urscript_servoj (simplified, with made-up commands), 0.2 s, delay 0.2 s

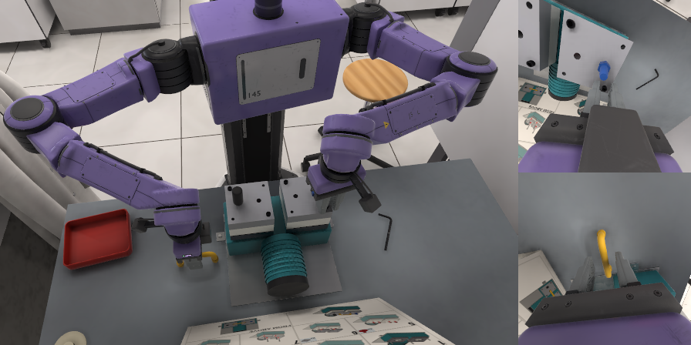R joints 97 74 78 121 -59 -102 -1, 428 -291 59, 0 0 -100, -99 17 0, 39. L joints 98 20 95 96 -41 -120 -61, 452 0 169, 0 0 -100, -2 100 0, 19. Torso joints 656. Base. Camera 770 -243 807, -56 17 -81, 30 95 -1
right: servoj([1.6987, 1.2845, 1.3629, 2.1158, -1.0337, -1.7822, -0.0199])
right: rq_move(148)
left: servoj([1.7099, 0.3462, 1.6594, 1.6777, -0.7136, -2.0889, -1.0665])
left: rq_move(205)
set_torso([0.656])
set_base([0.000, 0.000, 0.0000])

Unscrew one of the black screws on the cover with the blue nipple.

right: servoj([1.7019, 1.2847, 1.3643, 2.1163, -1.0284, -1.7870, -0.0179])
left: servoj([1.5107, 0.3054, 1.8783, 1.6755, -0.7049, -2.3776, -1.9817])
set_torso([0.654])
set_base([0.000, 0.000, 0.0002])
